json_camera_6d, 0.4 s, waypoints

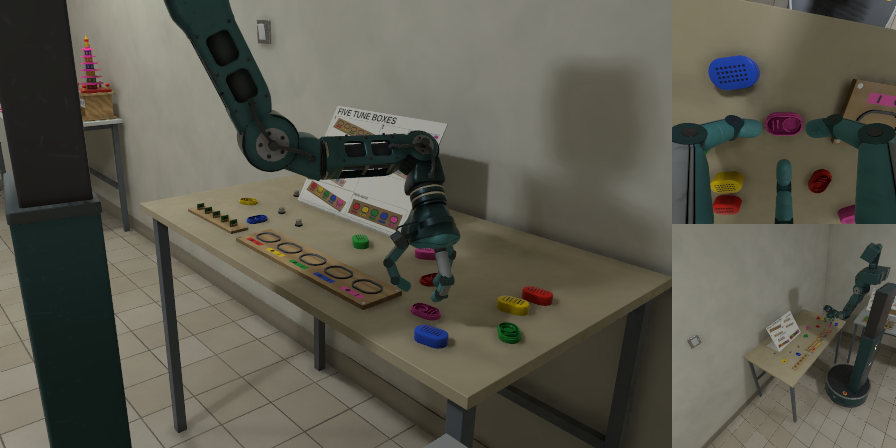R 160 118 1043, -1 95 32, -30 -31 90, 55, tips 0 -36 141, 31 18 141, -31 18 141. Base. Camera 495, 0 -95 -32
{"arm": {"position": [0.160, 0.118, 1.043], "rotation": [-0.954, 0.090, -0.286, -0.300, -0.311, 0.902], "gripper": 0.055, "thumb": [0.000, -0.036, 0.141], "index": [0.031, 0.018, 0.141], "middle": [-0.031, 0.018, 0.141]}, "base": [0.000, 0.000, 0.000]}

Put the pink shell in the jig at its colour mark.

{"arm": {"position": [0.156, 0.160, 1.054], "rotation": [-0.954, 0.095, -0.284, -0.300, -0.310, 0.902], "gripper": 0.055, "thumb": [0.000, -0.036, 0.141], "index": [0.031, 0.018, 0.141], "middle": [-0.031, 0.018, 0.141]}, "base": [0.000, 0.000, 0.000]}
